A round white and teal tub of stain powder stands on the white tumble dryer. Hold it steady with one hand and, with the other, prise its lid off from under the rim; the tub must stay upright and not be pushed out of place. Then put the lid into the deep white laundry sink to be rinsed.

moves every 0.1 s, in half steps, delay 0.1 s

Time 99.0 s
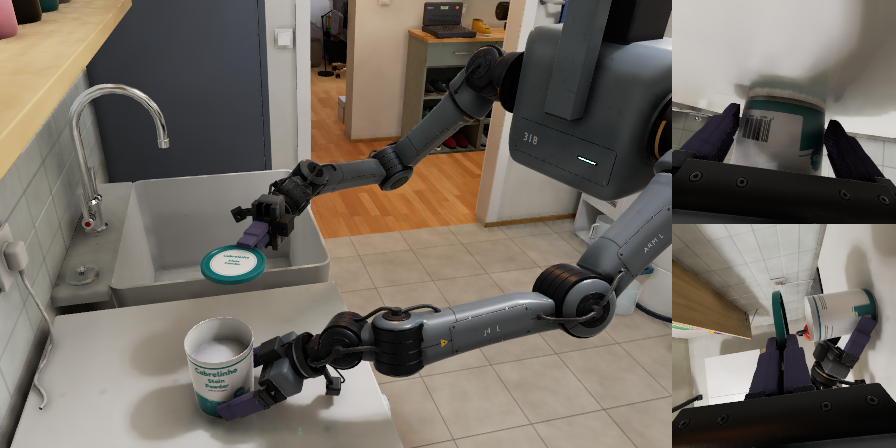C529 R462627454468501405501600501008e540637571 L461666408417555508491500400094e595626416

R510508600502512500500 L570452494
R512510599502512498500 L577446491
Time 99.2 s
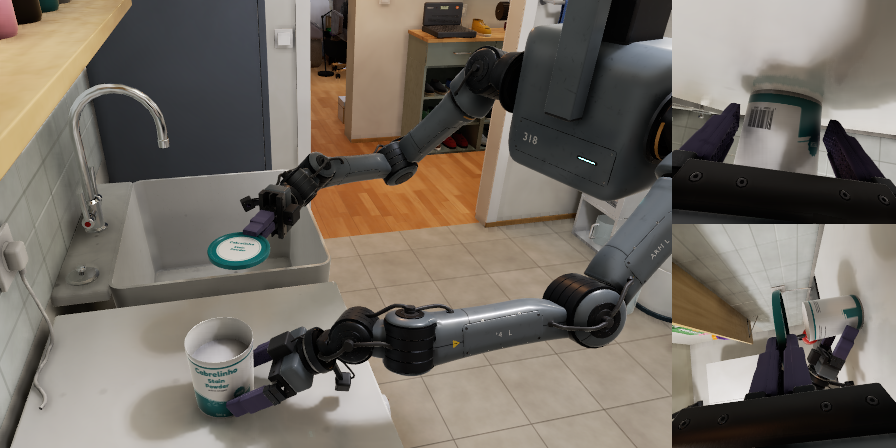C529 R463627465463502407501600502008e544637580 L467662408417555508491500400094e600630414

R512510599502514498500 L575444491
R508510600502514500500 L573440491
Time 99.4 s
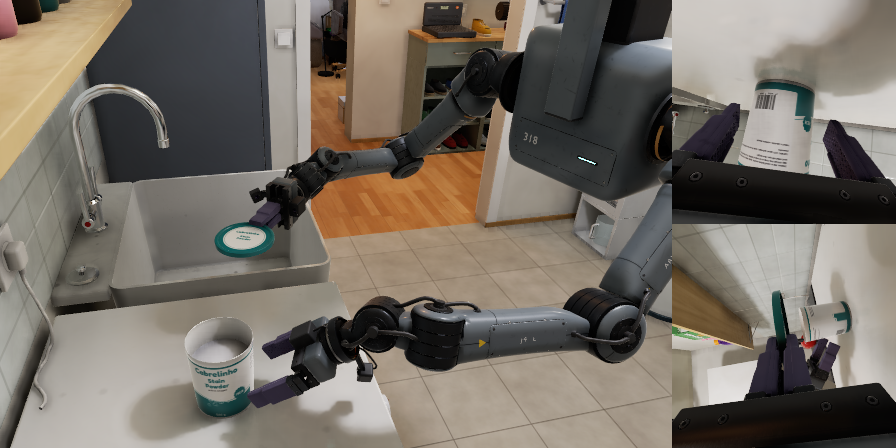C529 R465628476459504409502600503008e550636589 L475656407417555507491500400094e608635412

R510512600502512500500e558486562 L574440493
R510514600502512498500e561486557 L572440494502500498500
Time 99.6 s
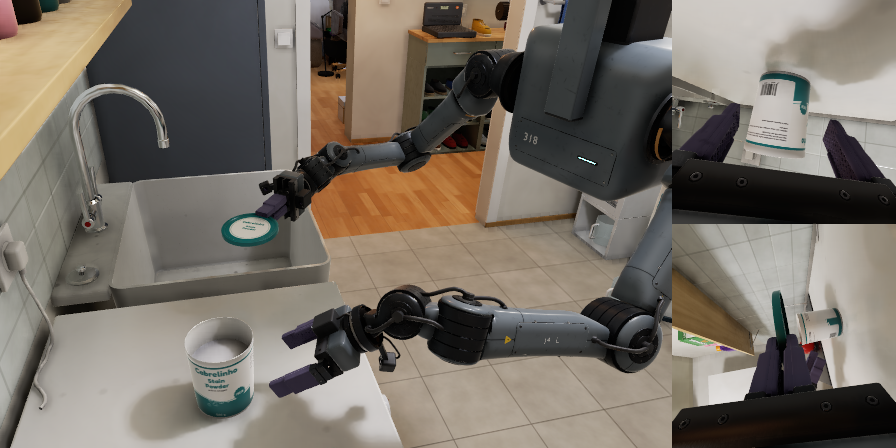C529 R466629488454505411502600504008e556634598 L484649406417555507491499400094e614638411

R510518600502512498500 L570440492
R509518598502512500500 L562446493
